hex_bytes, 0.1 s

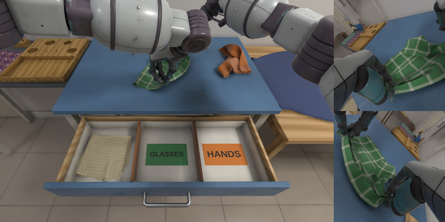R 92 424 746, 0 98 18, -100 1 -1, 0, tips 21 50 151, 30 69 154, 6 67 152. L -11 427 529, 0 100 0, 85 -1 -53, 0, tips 22 -50 152, 30 -68 154, 6 -66 153. Base. Head 0 50. Camera 599, 0 77 64, 100 0 0

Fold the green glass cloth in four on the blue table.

800800800800800800FFF800800800800800800800800800800800800800800800FFF8007F27F8800800800800800800800800800800800
